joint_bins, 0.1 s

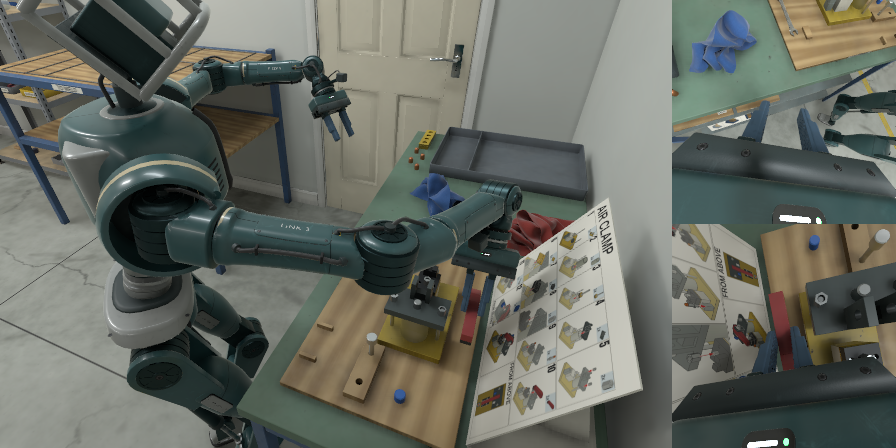R joints 83 33 -90 55 -105 111 156, 527 -359 954, -36 -36 -86, -71 70 0, 20. L joints 86 64 -84 87 -57 68 -59, 523 269 1048, 17 -65 -74, -97 -25 0, 40. Torso joints 428. Base. Camera 112 -753 1542, 28 75 -60, 93 -37 -3

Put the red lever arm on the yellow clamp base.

140 133 115 137 141 122 118 1 129 128 128 128 128 129 129 93 127 128 128 128
